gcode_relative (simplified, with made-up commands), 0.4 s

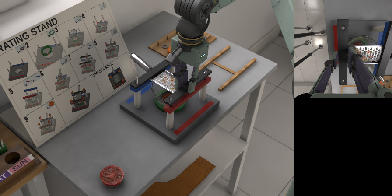R 466 241 142, 0 0 -100, 96 29 0, 23. Base. Camera -204 772 882, 63 -38 -68, -51 -86 0

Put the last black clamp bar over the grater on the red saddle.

G91 G1 X0.1 Y0.2 Z-9.7 A0.0 B0.0 C0.0 S0.3
